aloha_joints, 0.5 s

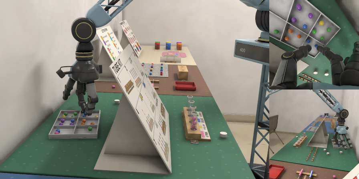R joints -6 58 -9 74 11 49 69, 875 6 38, -1 0 -100, 25 -97 -1, 16, tips 0 -21 176, 30 125 157, 0 18 178, -30 122 159. Torso joints 499. Base. Camera 1054 1055 402, -31 -91 -27, -95 32 1
[-0.102, 1.012, -0.166, 1.294, 0.192, 0.859, 1.199, 0.10, 0.000, -0.021, 0.176, 0.030, 0.125, 0.157, 0.000, 0.018, 0.178, -0.030, 0.122, 0.159, 0.499, 0.000, 0.000, 0.000]

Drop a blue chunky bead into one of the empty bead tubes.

[-0.112, 1.010, -0.166, 1.301, 0.193, 0.853, 1.207, 0.10, 0.000, -0.020, 0.176, 0.030, 0.124, 0.158, 0.000, 0.018, 0.178, -0.030, 0.125, 0.157, 0.499, 0.000, 0.000, 0.000]
